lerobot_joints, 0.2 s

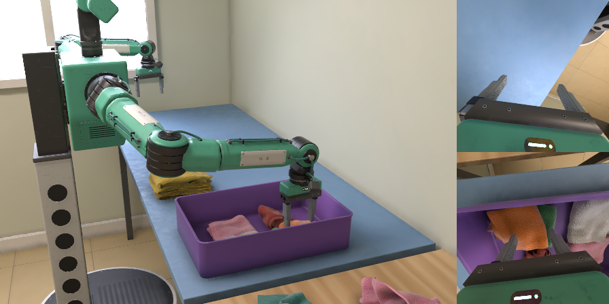R joints 52 77 -57 81 83 -84 88, 532 -639 85, 0 1 -100, -100 -7 0, 69. L joints 65 108 -62 129 98 -89 -53, 329 507 234, 0 0 -100, -97 -24 0, 110. Torso joints 635. Base. Camera -58 -1732 740, 31 89 -34, 94 -33 -2
{"right_j1.pos": 51.7, "right_j2.pos": 76.6, "right_j3.pos": -57.3, "right_j4.pos": 80.9, "right_j5.pos": 83.1, "right_j6.pos": -84.0, "right_j7.pos": 87.9, "right_grip.pos": 62, "left_j1.pos": 64.9, "left_j2.pos": 107.6, "left_j3.pos": -61.5, "left_j4.pos": 129.3, "left_j5.pos": 98.4, "left_j6.pos": -88.8, "left_j7.pos": -52.8, "left_grip.pos": 100, "t1.pos": 635.1, "forward.pos": 0.0, "left.pos": 0.0, "turn_left.pos": 0.0}

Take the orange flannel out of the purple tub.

{"right_j1.pos": 50.7, "right_j2.pos": 77.3, "right_j3.pos": -57.5, "right_j4.pos": 81.5, "right_j5.pos": 83.5, "right_j6.pos": -83.1, "right_j7.pos": 84.0, "right_grip.pos": 62, "left_j1.pos": 64.9, "left_j2.pos": 107.6, "left_j3.pos": -61.5, "left_j4.pos": 129.3, "left_j5.pos": 98.4, "left_j6.pos": -88.8, "left_j7.pos": -52.8, "left_grip.pos": 100, "t1.pos": 635.1, "forward.pos": 0.0, "left.pos": -0.1, "turn_left.pos": 0.0}
